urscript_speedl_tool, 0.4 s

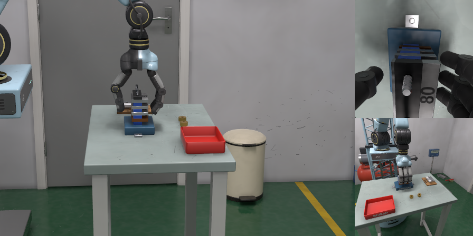R -111 456 1759, 0 100 0, 100 0 9, 80, tips 0 -57 176, 30 45 178, 0 46 178, -30 45 178. Camera 533, 0 27 96, 100 -1 0

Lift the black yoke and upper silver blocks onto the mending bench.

speedl(in_tool([0.000, 0.000, 0.010, 0.00, 0.00, 0.00]), a=5)
rq_move(139)
set_thumb([0.000, 0.008, 0.000])
set_index([0.000, -0.005, 0.000])
set_middle([0.000, -0.004, 0.000])
set_ring([0.000, -0.005, 0.000])
